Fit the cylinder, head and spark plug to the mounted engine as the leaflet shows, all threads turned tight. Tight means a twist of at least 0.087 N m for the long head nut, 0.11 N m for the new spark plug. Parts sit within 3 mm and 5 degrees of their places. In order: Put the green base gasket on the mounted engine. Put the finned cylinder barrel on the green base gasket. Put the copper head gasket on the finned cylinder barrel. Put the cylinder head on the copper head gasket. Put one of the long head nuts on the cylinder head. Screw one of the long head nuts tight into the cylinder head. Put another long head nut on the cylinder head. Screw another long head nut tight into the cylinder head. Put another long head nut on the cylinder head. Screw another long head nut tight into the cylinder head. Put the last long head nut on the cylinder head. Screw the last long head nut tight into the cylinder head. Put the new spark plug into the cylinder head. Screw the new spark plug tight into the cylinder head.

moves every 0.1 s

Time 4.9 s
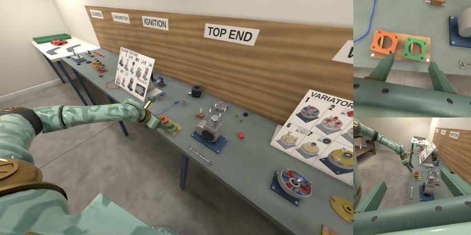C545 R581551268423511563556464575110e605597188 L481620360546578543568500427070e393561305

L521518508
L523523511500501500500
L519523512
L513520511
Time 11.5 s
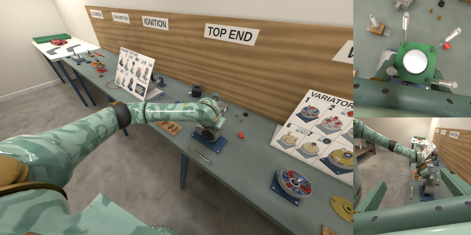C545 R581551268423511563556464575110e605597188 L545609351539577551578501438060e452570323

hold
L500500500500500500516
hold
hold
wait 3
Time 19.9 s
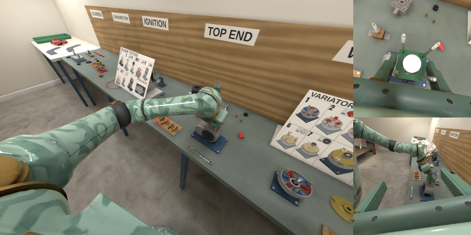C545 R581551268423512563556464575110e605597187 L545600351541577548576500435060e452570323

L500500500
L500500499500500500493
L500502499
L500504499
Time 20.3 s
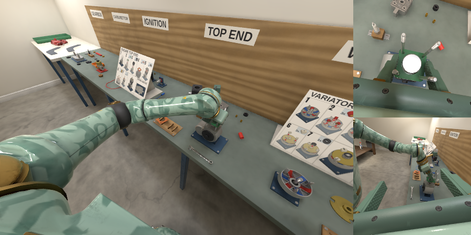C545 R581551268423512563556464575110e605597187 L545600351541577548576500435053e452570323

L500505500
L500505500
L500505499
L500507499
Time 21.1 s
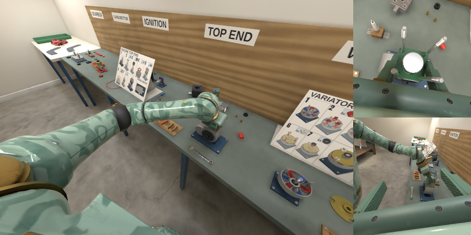C544 R581551268423512563556464575110e605597188 L545604351541577549576500436053e452572322

L500511499
L500513499
L500515499
L500500501499500500500
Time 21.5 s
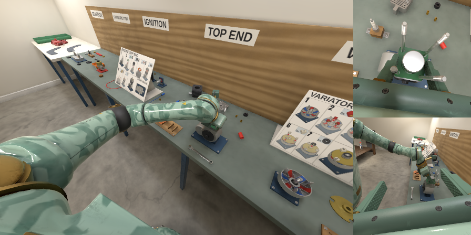C544 R581551268423511563556464575110e606598188 L545605351542576549576500435053e451573322

L501499501499500501500
hold
hold
hold
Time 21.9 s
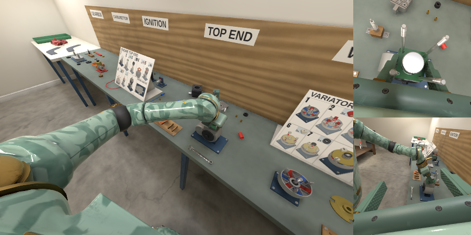C545 R581551268423512563556464575110e605597187 L545605351541577549576500435053e451572322

L500499499
hold
L501498500503500497500
L501497500505500495500
L501500500504500496500
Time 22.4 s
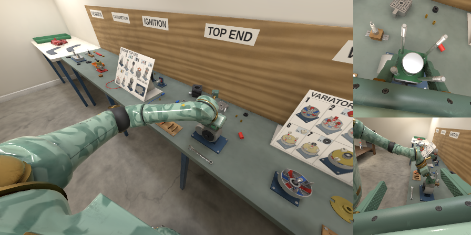C545 R581551268423512563556464575110e605597187 L545604351544573552576500435053e450573321

L500504500
L500506499
L500507499
L500510499
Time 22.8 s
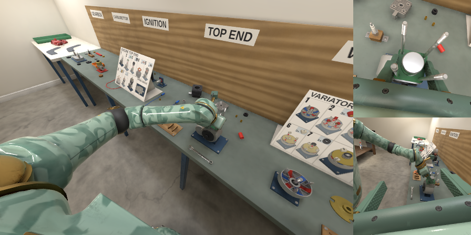C545 R581551268423512563556464575110e605597188 L546605351545572553576500435053e450574321

L500511499
L500512499
L501509500
L501505500
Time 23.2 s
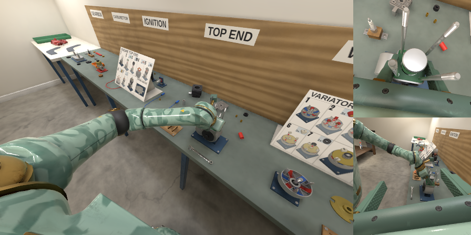C545 R581551268423512563556464575110e605597187 L545609351545572553576500435053e449576320

hold
L500501499
hold
L500501499500500500540
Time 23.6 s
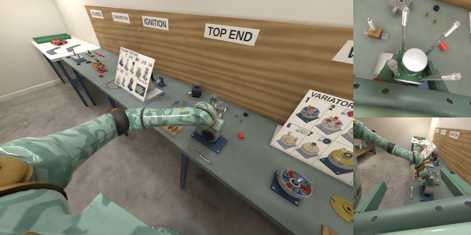C545 R581551268423512563556464575110e605597187 L545609351545572553576500435054e449576320

L497496496500500500540
L492488491500500501539
L487479486500500500500
L483473481
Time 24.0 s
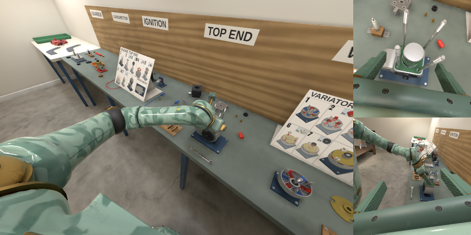C545 R581551268423511563556464575110e605597187 L541603346545572553576500435100e447574321

L480469479
L479467477
L472472487499497501500
L461480503497492502500
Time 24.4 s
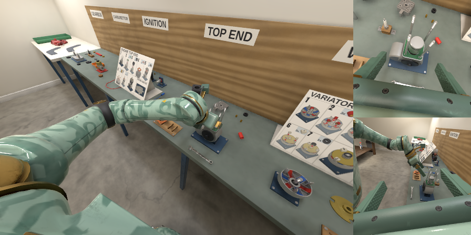C545 R581551268423511563556464575110e605597188 L530590339543573553578500438100e440569323

L453491518496488503500
L448499528495487504500
L445504532495486504500
L445506533495485503500
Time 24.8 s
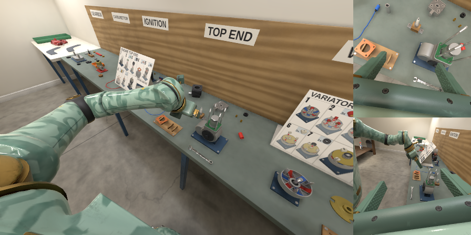C545 R581551268423511563556464575110e605597187 L507590351528578555589500455100e424564322

L446507532495485503500
L446507531494485503500
L445509530494486503500
L446509530495486502500
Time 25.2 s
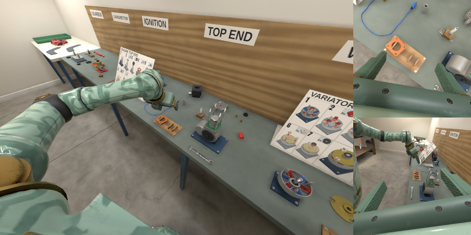C545 R581551268423511563556464575110e605597187 L483594364514584553597500475100e409559317

L446509529495485502500
L446510528494485501500
L446510528494486501500
L446511527494486501500
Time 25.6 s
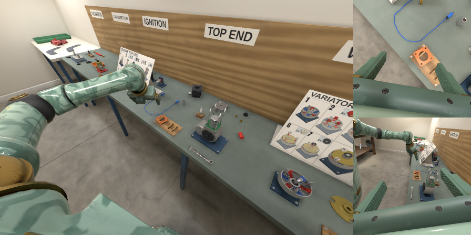C545 R581551268423511563556464575110e605597187 L459598377501589546600500497100e400556312

L446511526495486501500
L446512525495486500500
L445513524495485500500
L446513523495485500500
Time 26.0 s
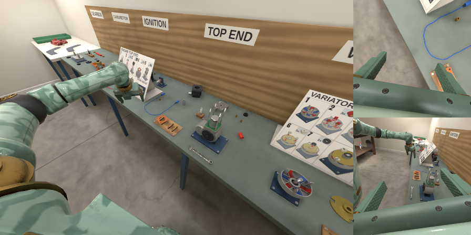C545 R581551268423512563556464575110e605597187 L435604388492592538598500519100e396555310

L451512520495487499500
L458511515496489499500
L473508509498493500500
L490503504
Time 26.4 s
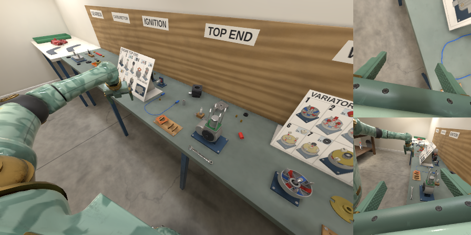C545 R581551268423512563556464575110e605597187 L420608393489594532594500533100e397555310

hold
hold
L500499499500500500500
hold
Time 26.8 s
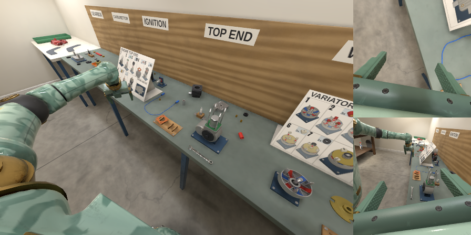C545 R581551268423512563556464575110e605597187 L419608393489594532594500533100e397555310

hold
L501500500 B503501495
B507503487
B511505479
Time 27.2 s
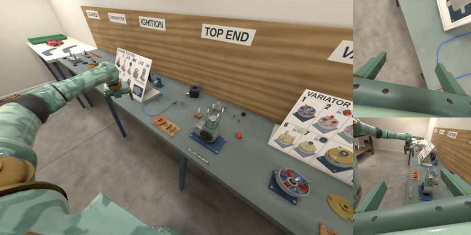C545 R581551268423511563556464575110e606597188 L420608394489594532595500533100e396555309

B514506472
B518507465
B522509459
B525510454
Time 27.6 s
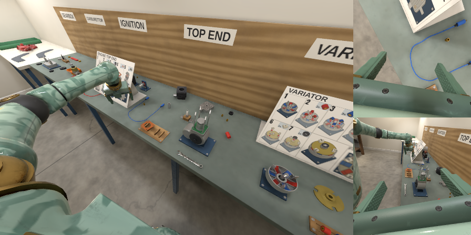C544 R581551268423511563556464575110e606597188 L420608394489594532595500533100e395555307

B527510450
B528511447
B529511445
B529511445
